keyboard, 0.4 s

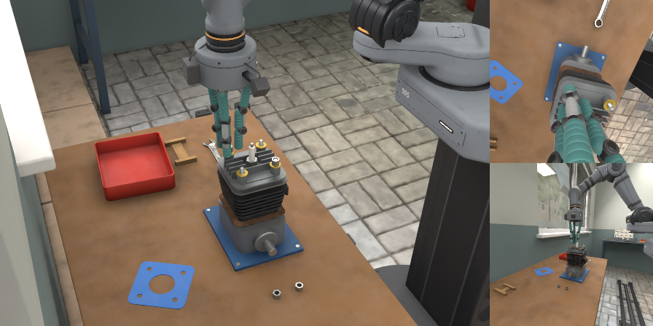R -30 654 914, 1 100 0, 16 0 99, 21. Base. Camera 852, 0 61 80, 100 0 0

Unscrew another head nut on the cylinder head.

> e46
